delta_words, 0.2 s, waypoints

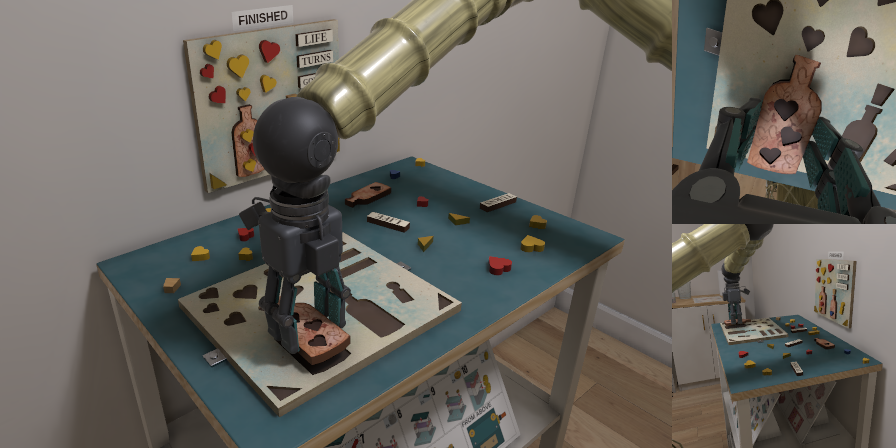R -44 426 545, 0 100 0, 78 -1 62, 57. Base. Camera 477, -1 47 88, 100 2 0

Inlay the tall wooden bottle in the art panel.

R down 4 tipaway 0 close 6
